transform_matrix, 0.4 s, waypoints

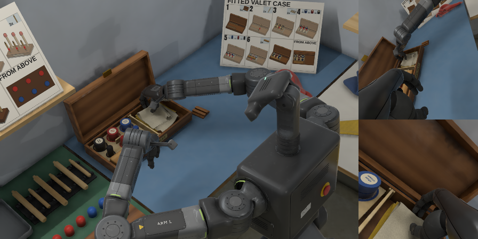R 737 -114 44, 24 0 -97, 97 0 24, 20, tips 15 29 124, 24 64 125, 6 64 125, -10 40 66, -21 39 59. L 429 157 182, 0 1 -100, -57 82 1, 33, tips 15 -23 124, 24 -71 125, 7 -70 125, -10 -40 66, -21 -39 59. Base. Camera -484 926 1496, 51 -51 -69, -73 -68 -5
right matrix: -0.003 0.971 0.241 0.737 1.000 0.003 -0.002 -0.114 -0.002 0.241 -0.971 0.044; gripper: 0.020; thumb: 0.015 0.029 0.124; index: 0.024 0.064 0.125; middle: 0.006 0.064 0.125; ring: -0.010 0.040 0.066; little: -0.021 0.039 0.059
left matrix: -0.819 -0.573 -0.001 0.429 -0.573 0.819 0.007 0.157 -0.003 0.006 -1.000 0.182; gripper: 0.033; thumb: 0.015 -0.023 0.124; index: 0.024 -0.071 0.125; middle: 0.007 -0.070 0.125; ring: -0.010 -0.040 0.066; little: -0.021 -0.039 0.059
base: 0.000 0.000 0.000

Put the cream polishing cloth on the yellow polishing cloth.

right matrix: -0.003 0.971 0.239 0.742 1.000 0.004 -0.001 -0.114 -0.002 0.239 -0.971 0.068; middle: 0.006 0.066 0.126
left matrix: -0.820 -0.573 -0.001 0.429 -0.573 0.820 0.007 0.157 -0.003 0.006 -1.000 0.182; gripper: 0.032; middle: 0.006 -0.071 0.125; little: -0.021 -0.039 0.060
